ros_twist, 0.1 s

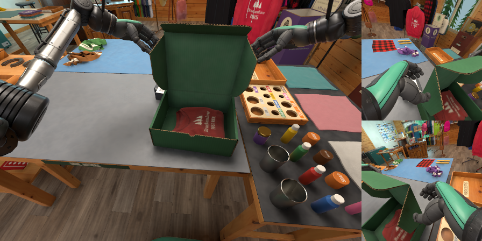R 658 -190 284, -16 73 -67, 98 20 -2, 53, tips 15 13 124, 21 81 125, 4 81 125, -13 82 121, -28 84 109. L 687 164 286, -18 -72 -67, -97 23 2, 54, tips 15 -13 125, 21 -81 125, 4 -81 125, -13 -82 122, -28 -84 109. Base. Head 6 40. Camera 135 8 503, 68 7 -73, 10 -100 -1

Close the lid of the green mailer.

right_twist: {linear: {x: 0.000, y: 0.037, z: 0.004}, angular: {x: 0.00, y: 0.00, z: 0.00}}
right_gripper: {position: 0.054}
right_thumb: {thumb_x: 0.000, thumb_y: 0.000, thumb_z: 0.000}
right_index: {index_x: 0.000, index_y: 0.000, index_z: 0.000}
right_middle: {middle_x: 0.000, middle_y: 0.000, middle_z: 0.000}
right_ring: {ring_x: 0.000, ring_y: 0.000, ring_z: 0.000}
right_little: {little_x: 0.000, little_y: 0.000, little_z: 0.000}
left_twist: {linear: {x: -0.012, y: -0.033, z: -0.005}, angular: {x: 0.00, y: 0.00, z: 0.00}}
left_gripper: {position: 0.054}
left_thumb: {thumb_x: 0.000, thumb_y: 0.000, thumb_z: 0.000}
left_index: {index_x: 0.000, index_y: 0.000, index_z: 0.000}
left_middle: {middle_x: 0.000, middle_y: 0.000, middle_z: 0.000}
left_ring: {ring_x: 0.000, ring_y: 0.000, ring_z: 0.000}
left_little: {little_x: 0.000, little_y: 0.000, little_z: 0.000}
cmd_vel: {linear: {x: 0.000, y: 0.000}, angular: {z: 0.00}}
head: {pan: 0.00, tilt: 0.00}
